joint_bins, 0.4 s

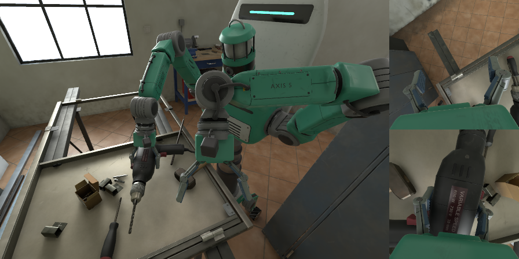R joints 145 -8 31 88 -11 -38 160, 559 9 108, 27 24 -93, 81 -59 8, 75. L joints 151 29 45 91 -74 -87 -87, 558 344 278, 35 44 -83, 78 -62 1, 116. Torso joints 231. Base. Camera 732 479 602, -54 -62 -57, -76 65 1

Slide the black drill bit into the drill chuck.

111 122 116 126 148 138 123 147 134 137 127 139 123 131 121 253 128 128 128 128
